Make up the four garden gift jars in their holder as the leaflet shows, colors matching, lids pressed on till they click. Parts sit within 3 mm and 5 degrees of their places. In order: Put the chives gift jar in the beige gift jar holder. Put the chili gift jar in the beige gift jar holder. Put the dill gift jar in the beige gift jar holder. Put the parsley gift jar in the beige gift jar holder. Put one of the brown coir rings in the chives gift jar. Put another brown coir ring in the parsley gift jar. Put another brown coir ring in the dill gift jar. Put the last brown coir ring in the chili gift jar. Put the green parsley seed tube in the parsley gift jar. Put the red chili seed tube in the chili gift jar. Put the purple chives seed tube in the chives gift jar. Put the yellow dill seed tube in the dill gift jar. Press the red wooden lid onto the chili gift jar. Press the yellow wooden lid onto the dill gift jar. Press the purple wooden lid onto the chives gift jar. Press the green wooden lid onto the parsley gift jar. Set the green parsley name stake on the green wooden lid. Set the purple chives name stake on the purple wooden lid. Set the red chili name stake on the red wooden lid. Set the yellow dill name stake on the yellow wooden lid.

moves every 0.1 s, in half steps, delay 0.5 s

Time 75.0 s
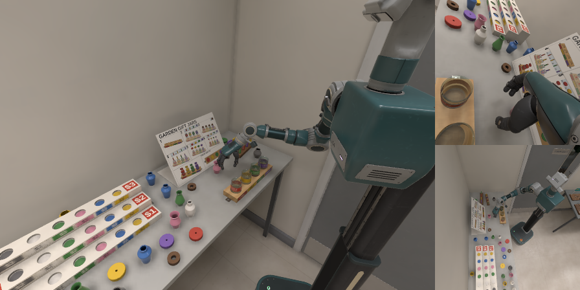C532 R519670467501600499404500473053t515513625i524581626m506580625r490540566l478539560e624622459

R397510468503484501500
R406514469503486501500
R431528476501490502500
R459540484501494502500
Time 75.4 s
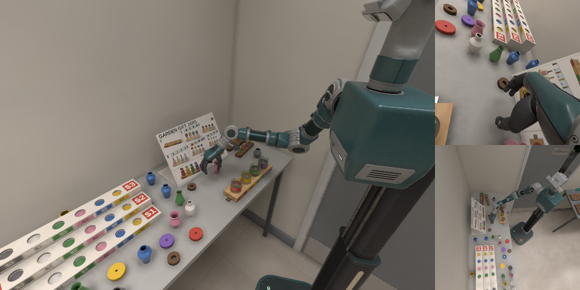C532 R497673461500600499407500463053t515513625i524581626m506580625r490540566l478539560e602625458

R483542493
R497532497
R502518499
hold
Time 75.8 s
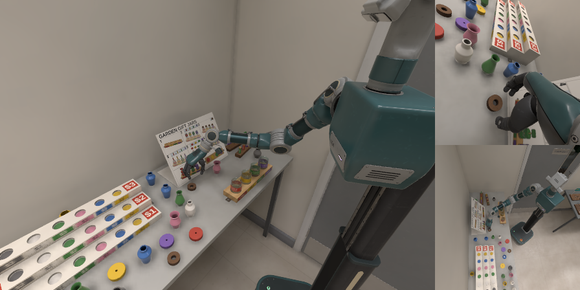C532 R477676455501600500412501453053t515513625i524581626m506580625r490540566l478539560e579622453

R501498497
hold
hold
hold
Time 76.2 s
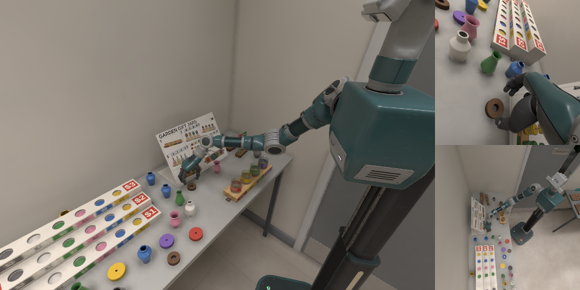C532 R473684454500600500413500451053t515513625i524581626m506580625r490540566l478539560e571621449

hold
R504498499
hold
hold
R503498497
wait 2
R503520497t500499500m500501500
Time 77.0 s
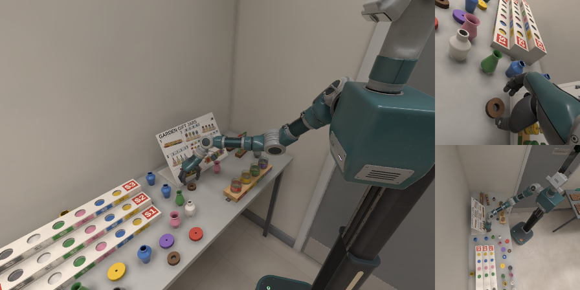C532 R473684454500600500412500452053t515513625i524581626m506580625r490540566l478539560e571621449

R503540497
R503546495
R501534497
R501518497
hold
R501498497
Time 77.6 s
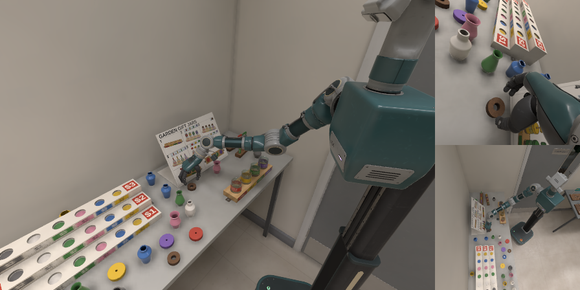C532 R474685454500600500412500452053t515513625i524581626m506581625r490540566l478539560e571621449

hold
hold
Rt500505500i499495499m500495500
hold
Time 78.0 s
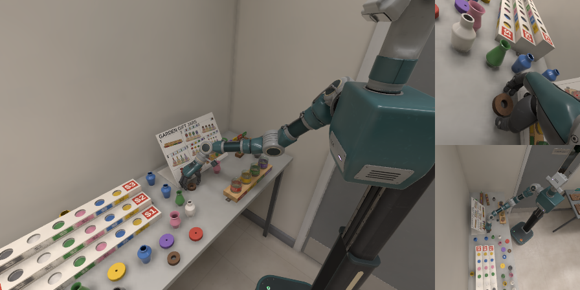C532 R474693454500600500412500452054t515512625i524581626m506581625r490540566l478539560e569621447

Ri500495500m500495500
Rt500504500i500496500m500495500
Rt500504500i500496500m500495500
Rt501500500i500495500m500495500
Rt501503500i500499500m500499500
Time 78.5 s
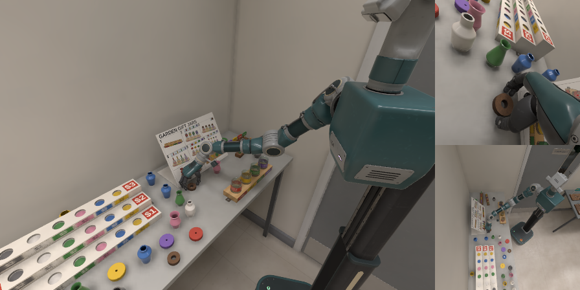C532 R474693454500600500412500452049t515514625i524579625m506579625r490540566l478539560e569621447

Rt501509498i500497499m500498499r500501499l501500498
Rt501516497i499496499m500496498r500500497
Rt500515497i499494499m500494498l501500497
R504486499t500514498i499492499m500492498r500500497
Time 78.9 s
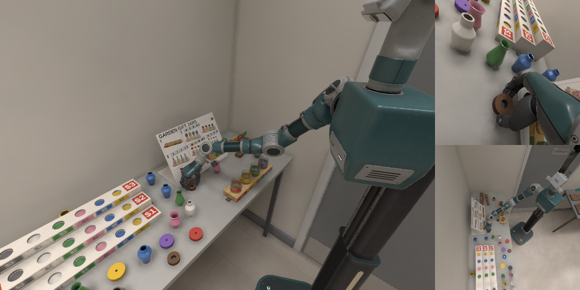C532 R474693454500600500412500452042t515517625i524574625m506574625r490540566l478539560e569621447

R508466498i499491499r500500497l501500497
R527448500r500500497
R556444505t501515497m500493498r500500497l500500498
R587450508r500501497l500500498
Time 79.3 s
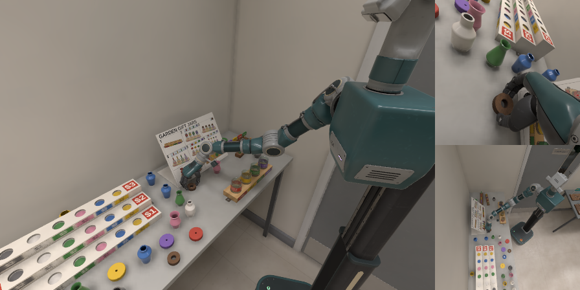C532 R474693454500600500412500452040t515519624i524575625m506573625r490540564l479539558e569621447

R604456511
R614460510r500501498l500501498
R617462511
R617462511
